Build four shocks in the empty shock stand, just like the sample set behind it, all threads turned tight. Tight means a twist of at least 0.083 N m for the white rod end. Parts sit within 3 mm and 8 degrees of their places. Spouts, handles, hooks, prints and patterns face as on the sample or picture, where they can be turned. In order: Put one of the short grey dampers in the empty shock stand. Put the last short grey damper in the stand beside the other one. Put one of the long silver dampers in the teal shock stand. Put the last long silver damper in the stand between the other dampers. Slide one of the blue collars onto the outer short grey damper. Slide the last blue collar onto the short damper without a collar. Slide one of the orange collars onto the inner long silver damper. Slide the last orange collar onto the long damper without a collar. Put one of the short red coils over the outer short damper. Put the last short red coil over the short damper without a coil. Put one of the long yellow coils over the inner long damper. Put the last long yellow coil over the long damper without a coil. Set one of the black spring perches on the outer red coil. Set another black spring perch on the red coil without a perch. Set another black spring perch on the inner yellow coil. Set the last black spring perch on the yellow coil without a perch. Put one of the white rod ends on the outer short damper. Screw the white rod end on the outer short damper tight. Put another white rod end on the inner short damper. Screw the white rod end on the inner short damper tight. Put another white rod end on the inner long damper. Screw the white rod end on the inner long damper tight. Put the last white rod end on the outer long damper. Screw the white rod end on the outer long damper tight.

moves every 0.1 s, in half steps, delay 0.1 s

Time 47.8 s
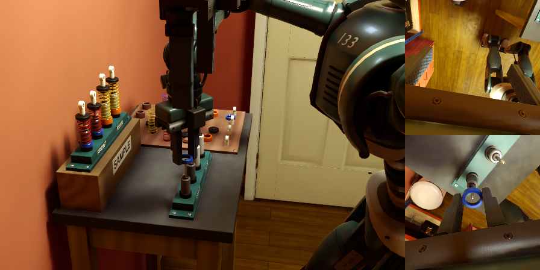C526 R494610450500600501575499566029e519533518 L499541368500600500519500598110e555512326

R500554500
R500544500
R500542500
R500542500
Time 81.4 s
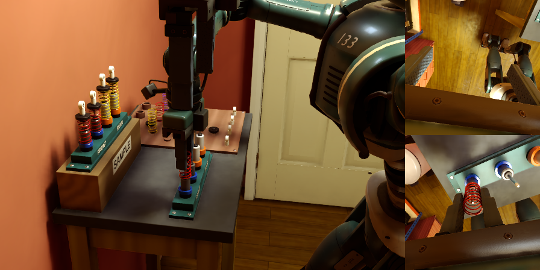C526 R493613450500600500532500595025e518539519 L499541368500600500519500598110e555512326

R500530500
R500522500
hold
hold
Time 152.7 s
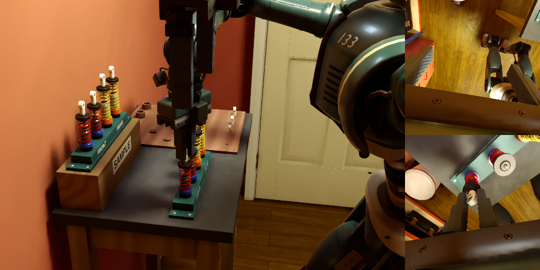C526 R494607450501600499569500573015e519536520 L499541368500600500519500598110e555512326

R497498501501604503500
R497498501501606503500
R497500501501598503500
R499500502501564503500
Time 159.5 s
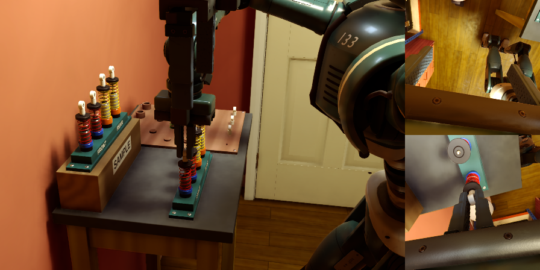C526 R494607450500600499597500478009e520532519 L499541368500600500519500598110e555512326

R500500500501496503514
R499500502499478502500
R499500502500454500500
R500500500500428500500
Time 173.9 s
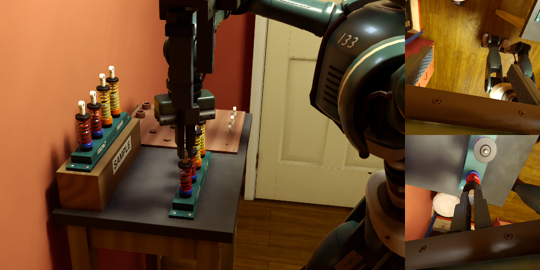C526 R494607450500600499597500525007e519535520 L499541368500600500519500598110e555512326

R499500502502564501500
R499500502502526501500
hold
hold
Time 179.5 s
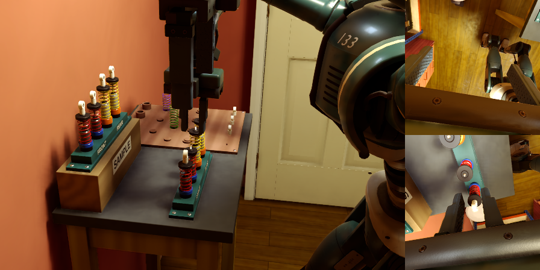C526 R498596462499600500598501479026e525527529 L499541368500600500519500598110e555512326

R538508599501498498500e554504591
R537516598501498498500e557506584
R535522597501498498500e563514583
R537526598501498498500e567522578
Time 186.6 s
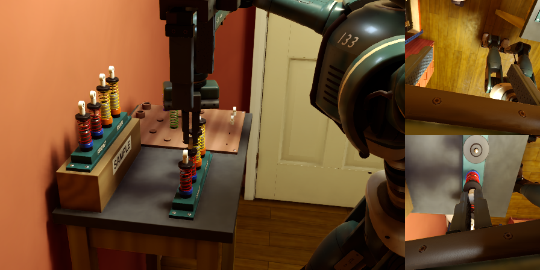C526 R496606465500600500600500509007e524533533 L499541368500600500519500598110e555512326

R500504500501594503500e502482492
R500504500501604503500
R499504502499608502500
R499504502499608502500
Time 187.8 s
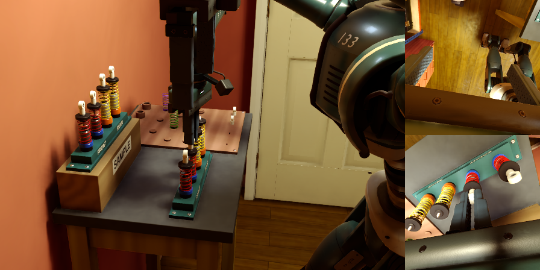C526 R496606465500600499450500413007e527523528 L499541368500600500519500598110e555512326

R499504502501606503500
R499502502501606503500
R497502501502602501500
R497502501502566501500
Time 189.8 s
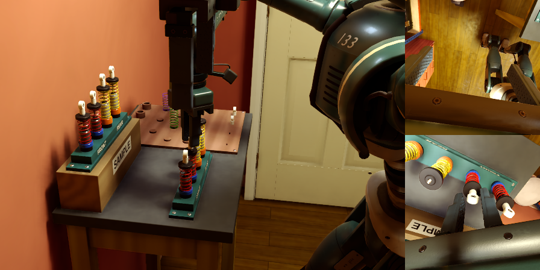C526 R496606465500600500558499418024e525528531 L499541368500600500519500598110e555512326

R500502500498384499500e498514508
R500500500500384500500
R500500500500394500476
R500500500500452500500
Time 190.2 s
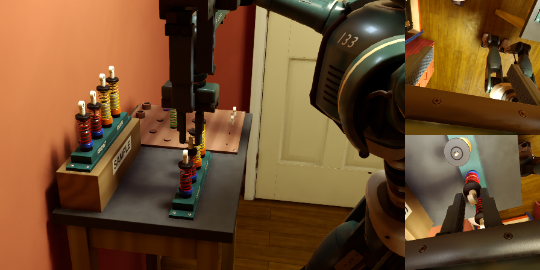C526 R496606465500600499599499487022e525532532 L499541368500600500519500598110e555512326

R500500500500520500500
R500500500500574500500
R500500500500600500500
R500500500500612500500e504480493
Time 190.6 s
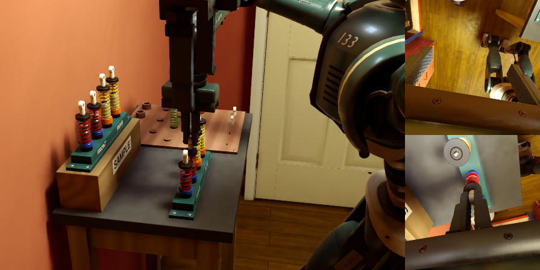C526 R496606465501600499595499468007e525533533 L499541368500600500519500598110e555512326

R500500500500614500500
R500500500502614501500
R498500499501614503500
R498500499501612503500e504476488
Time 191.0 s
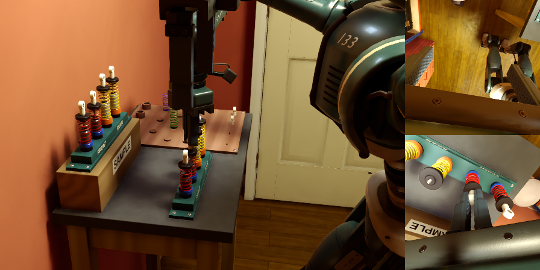C526 R496606465501600499542499409007e525529531 L499541368500600500519500598110e555512326

R497500501501612503500
R497500501501612503500
R499500502501614503500
R499500502502614501500e507470483
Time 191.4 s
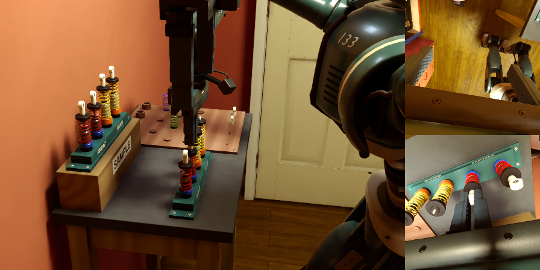C526 R496606465500600499463499407007e526525529 L499541368500600500519500598110e555512326

R497498501502614501500
R497498501502612501500
R499500502501614503500
R499500502501614503500
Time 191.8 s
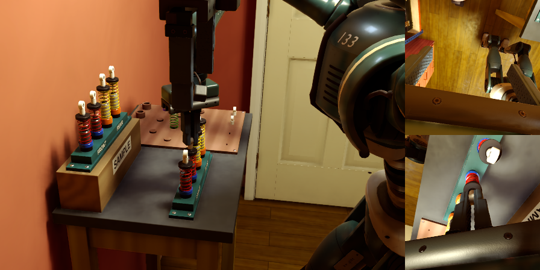C526 R496606465500600499407500463007e527519526 L499541368500600500519500598110e555512326

R499498502502606501500
R499498502502568501500
hold
hold
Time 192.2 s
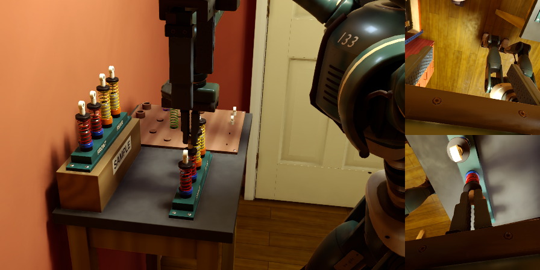C526 R496606465500600499403500523007e529514523 L499541368500600500519500598110e555512326

hold
R499500502503476499517
R499500502503448499500
R500500500502418501500
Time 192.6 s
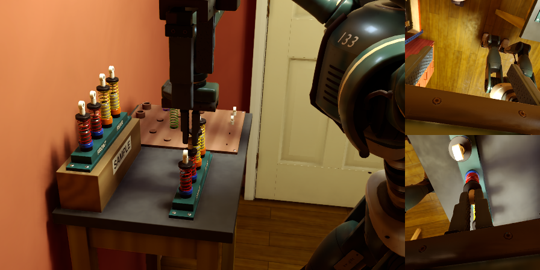C526 R496606465500600500401501512013e529515523 L499541368500600500519500598110e555512326

R501500498501398503500
R500502500502386501500e494522515
R500502500500384500500
R500500500500384500500
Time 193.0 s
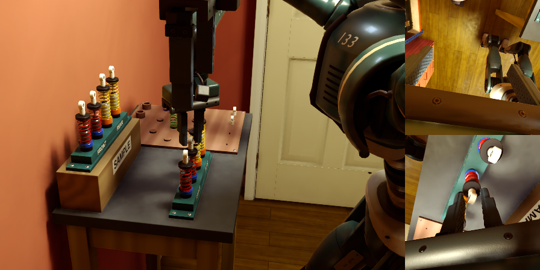C526 R496606465499600500418499442024e527519526 L499541368500600500519500598110e555512326

R500500500500384500500
R500500500500384500500
R500500500500384500500
R501500498500382500500e495520509
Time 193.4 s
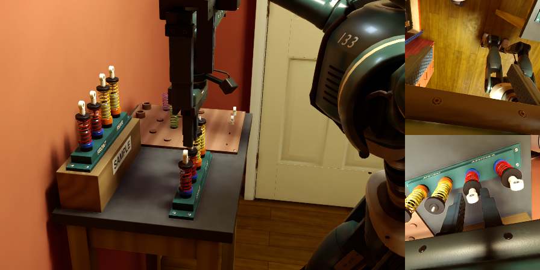C526 R496606465499600499487499401024e526525530 L499541368500600500519500598110e555512326

R501502498500382500500
R500500500500384500500
R499500502500384500500
R500500500500384500500e497516505
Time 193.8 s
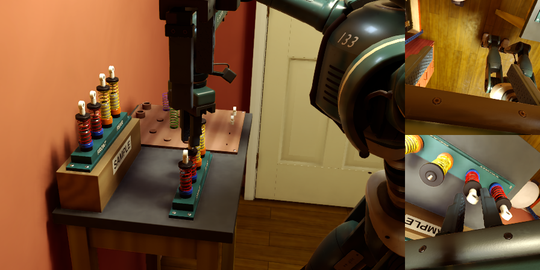C526 R496606465499600498566499425024e525529532 L499541368500600500519500598110e555512326

R500502500500396500476
R502500501500454500500
R500500500500522500500
R500500500500576500500
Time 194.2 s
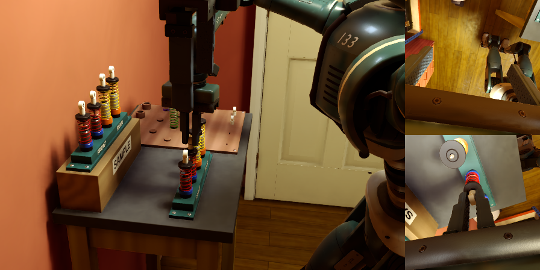C526 R496606465500600498594499466008e525532533 L499541368500600500519500598110e555512326

R500500500500602500500
R500500500500614500500e504476488
R498500499500616500500
R498500499500618500500
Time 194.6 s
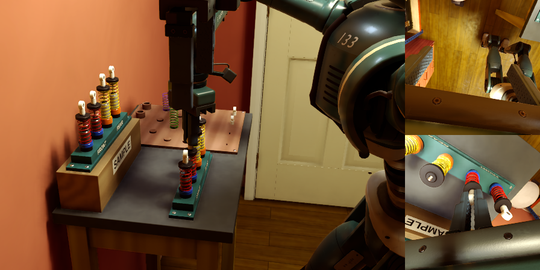C526 R496606465500600498548499412007e525529532 L499541368500600500519500598110e555512326

R498500499502616501500
R500500500501616503500
R499498502501616503500e506472485
R499498502499616502500
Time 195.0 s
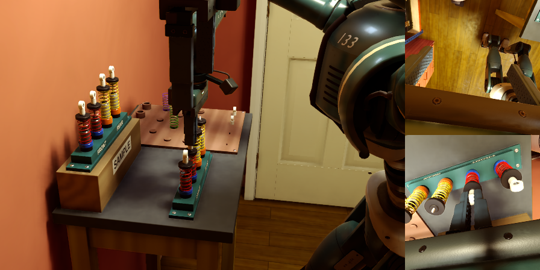C526 R496606465499600499467499406007e526525530 L499541368500600500519500598110e555512326

R497498501500616500500
R498500499500618500500
R498500499502618501500e509466475
R499500502502616501500
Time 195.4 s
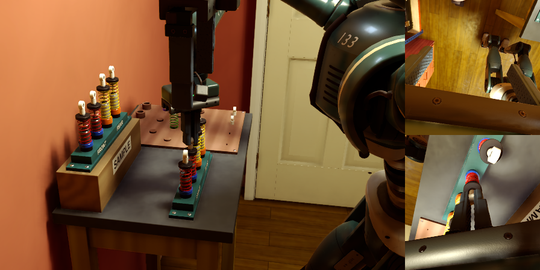C526 R496606465500600500408500461007e527520526 L499541368500600500519500598110e555512326

R499498502501608503500
R499498502501570503500
R499498502500528500500
R500500500500506500500
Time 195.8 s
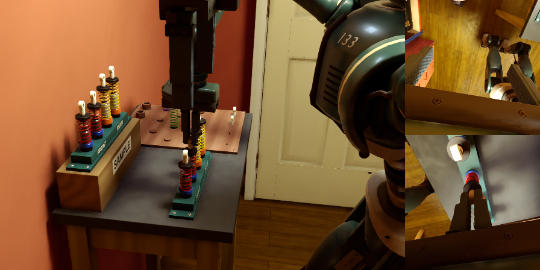C526 R496606465500600500402500522007e529514522 L499541368500600500519500598110e555512326

hold
R500500500
R500500500502494501517
R500500500502476501500
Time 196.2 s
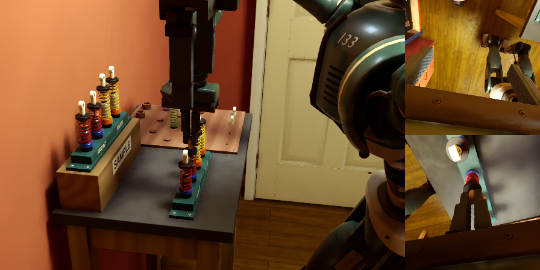C526 R496606465500600500403500523007e529514522 L499541368500600500519500598110e555512326

R500500500500450500500
R500500500500420500500
R500500500500398500500
R500502500501386498500
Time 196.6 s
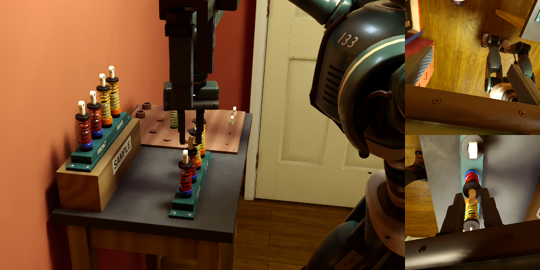C526 R496606465499600500402499480024e528516524 L499541368500600500519500598110e555512326

R500502500501384498500
R500500500500384500500
R500500500498384499500
R500500500498384499500e495522513
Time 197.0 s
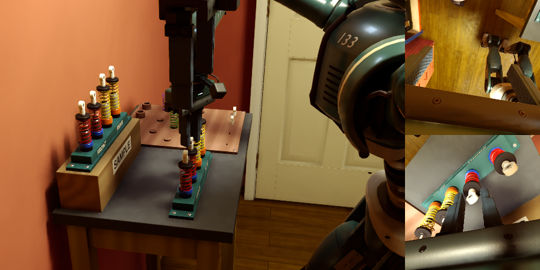C526 R496606465500600500449499414024e526523528 L499541368500600500519500598110e555512326

R499500502500384500500
R500500500500382500500
R500502500501382498500
R500502500501384498500
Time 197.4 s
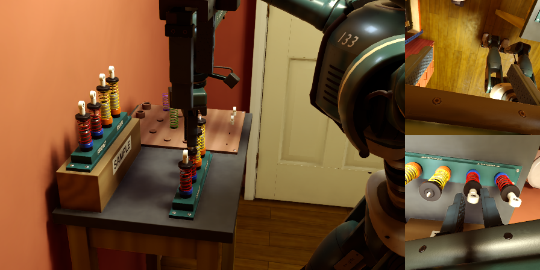C526 R496606465500600499530499405024e526527531 L499541368500600500519500598110e555512326

R500500500500384500500e497516505
R500500500498384499500
R500500500498396499476
R500500500500454500500
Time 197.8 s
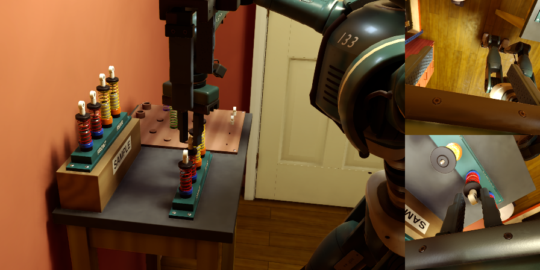C526 R496606465501600499590499457024e525532532 L499541368500600500519500598110e555512326

R500500500500522500500
R500500500500576500500
R500500500500604500500e504478493
R500500500502614501500
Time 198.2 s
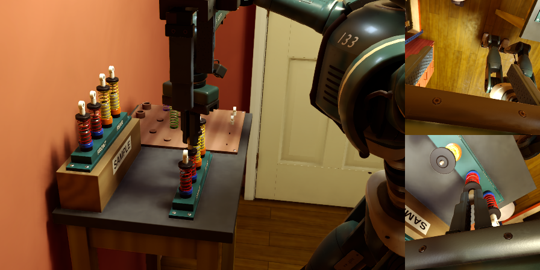C526 R496606465501600499579499438007e525532533 L499541368500600500519500598110e555512326

R500500500502614501500
R500500500499616502500
R500500500499616502500
R498500499501618503500e506472485
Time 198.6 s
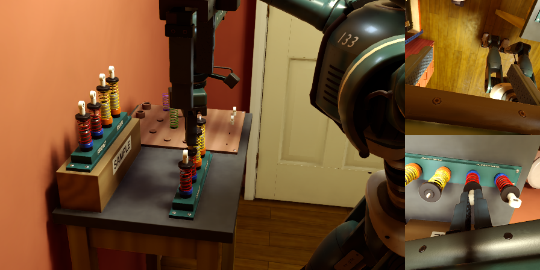C526 R496606465500600499508499400007e525528531 L499541368500600500519500598110e555512326

R498500499502618501500
R497498501502616501500
R497498501501616503500
R497498501501618503500
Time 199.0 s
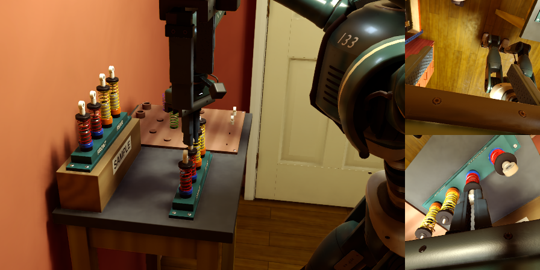C526 R496606465500600499432500427007e526523528 L499541368500600500519500598110e555512326

R499500502501616503500e509466478
R499500502502616501500
R499498502502610501500
R499498502502570501500
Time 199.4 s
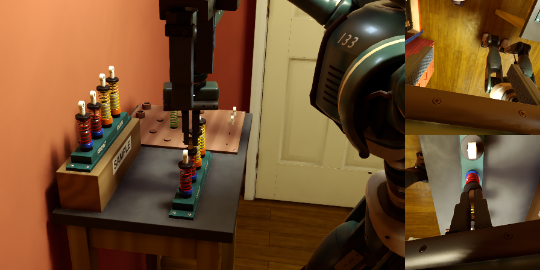C526 R496606465500600499400500501007e528517524 L499541368500600500519500598110e555512326

R499498502502528501500
hold
R499500502502500501500
R499500502502496501517
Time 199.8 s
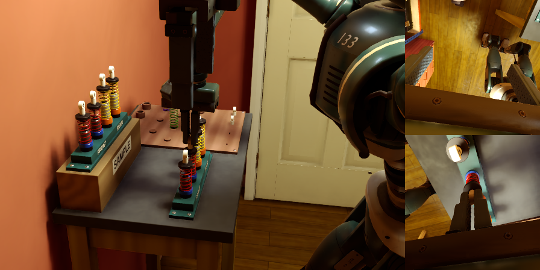C526 R496606465500600499403500523007e529515523 L499541368500600500519500598110e555512326

R499500502502476501500
R500500500500450500500
R501502498500420500500
R501500498500398500500
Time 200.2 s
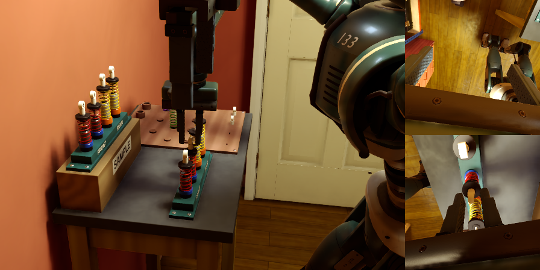C526 R496606465500600500400500499024e528516524 L499541368500600500519500598110e555512326

R502500501500386500500
R500500500500384500500
R500502500500384500500
R500502500500382500500
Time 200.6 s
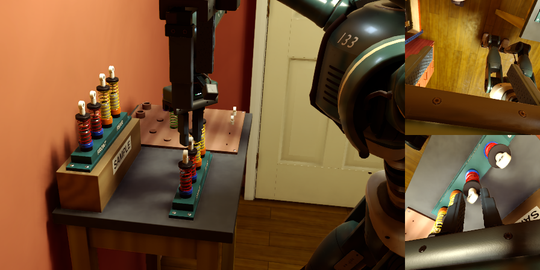C526 R496606465500600499432499427024e527522528 L499541368500600500519500598110e555512326

R500500500500384500500e496520512
R500500500500384500500
R501500498501384498500
R500500500501384498500
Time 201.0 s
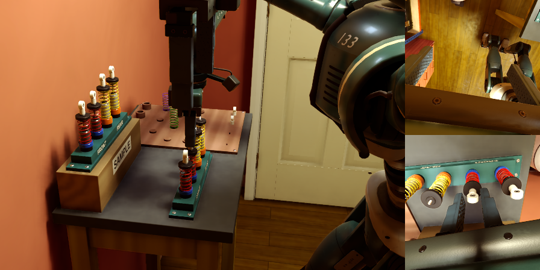C526 R496606465500600499509499400024e526526530 L499541368500600500519500598110e555512326

R500500500498382499500
R500500500498384499500e498516508
R502502501500384500500
R500500500500396500476
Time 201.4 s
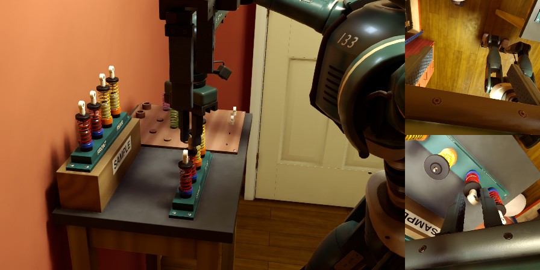C526 R496606465501600499580499440024e525531532 L499541368500600500519500598110e555512326

R500500500500454500500
R500500500500522500500
R500500500500576500500
R500500500500604500500e504480493
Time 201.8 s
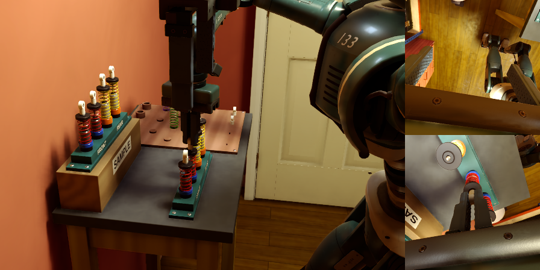C526 R496606465500600499589499455007e525533533 L499541368500600500519500598110e555512326

R500500500500614500500
R500500500502616501500
R498500499502616501500
R498500499501616503500
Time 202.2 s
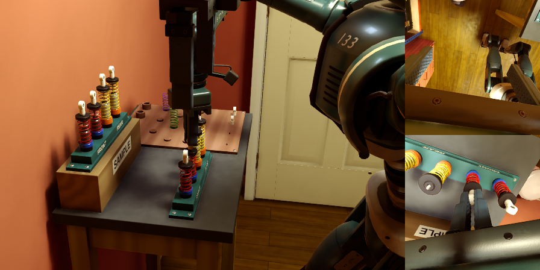C526 R496606465500600499528499404007e525529532 L499541368500600500519500598110e555512326

R497500501499616502500e506472489
R499500502499616502500
R497500501501616503500
R498500499502616501500
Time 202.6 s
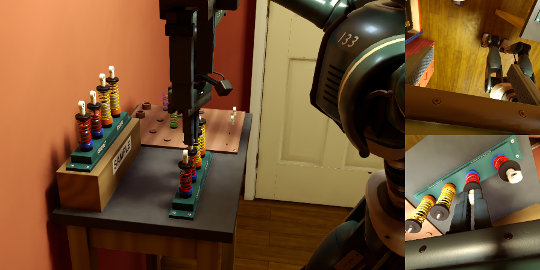C526 R496606465500600499448499414007e526524529 L499541368500600500519500598110e555511326

R497498501502618501500
R499498502501616503500
R499498502501616503500e510466476
R499500502502608501500
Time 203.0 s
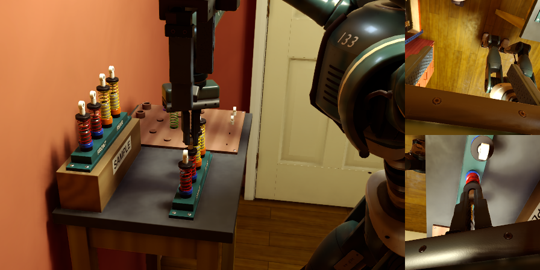C526 R496606465500600499402500481007e527519526 L499541368500600500519500598110e555512326

R497500501502570501500
R499500502502528501500
hold
hold
